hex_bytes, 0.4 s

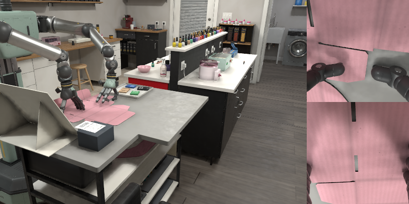R -455 570 1311, 6 100 -2, 45 -1 89, 126, tips 0 -76 145, 23 75 147, 0 74 147, -23 74 146. L -267 583 1517, -4 98 -21, 49 20 85, 32, tips 0 26 128, 23 -103 129, 0 -24 130, -23 -103 129. Base. Camera 588, 0 36 93, 100 -1 0

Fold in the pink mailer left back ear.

8008008008008008001338008008008007F77F48008008008008008007F47B9811800800800BCE800802818800800800800800800800800800800800800
